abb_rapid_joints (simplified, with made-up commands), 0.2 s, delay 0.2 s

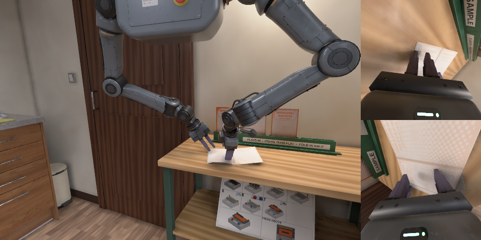R joints -7 48 -83 110 44 -40 -55, 195 -171 833, 52 14 -84, -82 -22 -54, 65. L joints 20 23 -85 91 -13 -35 -59, 265 -86 822, 19 -54 -82, 27 -77 57, 18. Torso joints 604. Base. Camera -692 -223 1164, 94 28 -21, 28 -96 -3
T_ROB_R: MoveAbsJ [-6.6,48.1,-83.1,110.3,43.8,-40.5,-55.0], v10, fine, tool0;
T_ROB_R: g_MoveTo 64.9;
T_ROB_L: MoveAbsJ [20.1,22.7,-84.8,90.6,-12.8,-34.8,-58.6], v10, fine, tool0;
T_ROB_L: g_MoveTo 17.6;
Set_torso [603.8];
Set_base [0.0,0.0,0.0];

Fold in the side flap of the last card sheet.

T_ROB_R: MoveAbsJ [-7.1,48.8,-83.4,112.3,46.0,-40.7,-57.3], v50, fine, tool0;
T_ROB_R: g_MoveTo 66.0;
T_ROB_L: MoveAbsJ [17.1,22.8,-88.3,92.4,-6.2,-36.7,-61.8], v150, fine, tool0;
